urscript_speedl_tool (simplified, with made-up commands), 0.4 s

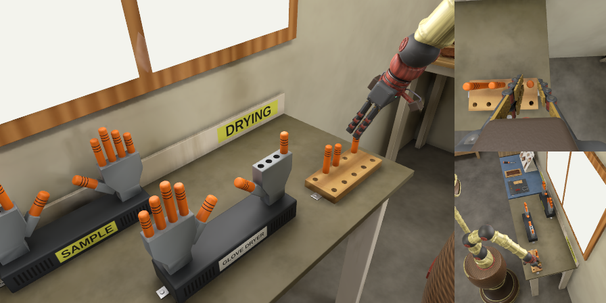R 359 532 840, -26 92 29, 77 1 64, 32. Base. Camera 651, -4 57 82, 100 8 0

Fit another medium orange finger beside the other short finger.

speedl(in_tool([-0.013, 0.000, 0.030, 0.00, 0.00, 0.00]), a=5)
rq_move(192)
set_base([0.000, 0.000, 0.000])
